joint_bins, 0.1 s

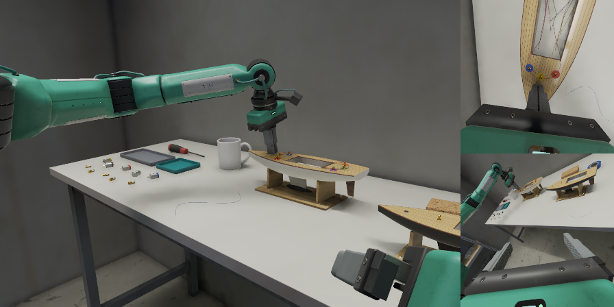R joints 44 21 -21 97 -88 87 -15, 608 -66 975, -2 90 -43, 89 -18 -42, 110. L joints 74 78 -67 80 -103 89 -44, 572 679 911, 14 14 -98, -69 -70 -20, 1. Torso joints 537. Camera 477 -300 1153, -2 97 -25, 100 1 -4

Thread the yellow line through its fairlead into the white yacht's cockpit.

128 128 128 128 128 128 128 255 128 127 128 128 128 129 129 12 128
